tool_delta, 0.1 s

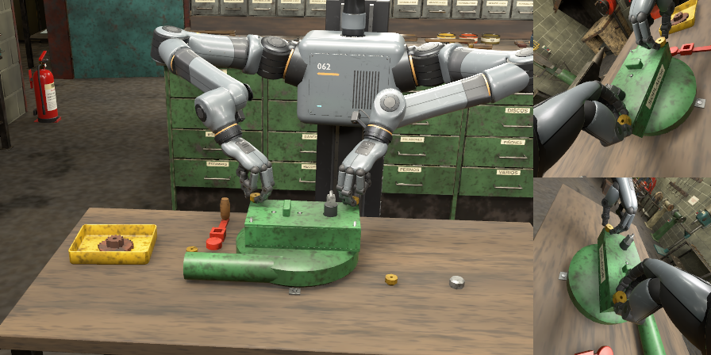R -27 627 1432, 0 100 1, 80 1 -60, 16, tips 15 32 122, 25 66 124, 6 64 123, -13 40 59. L 200 627 1416, 0 100 0, 66 0 75, 16, tips 18 -31 123, 25 -64 125, 6 -63 124, -13 -40 60. Base. Camera 763, 0 38 93, 100 0 0

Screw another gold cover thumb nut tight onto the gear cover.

R501501499500500525485t508538479i498478491m500482491r500500499 L500500499500500525485t505458477i498525490m500522489r500500498 B500500500
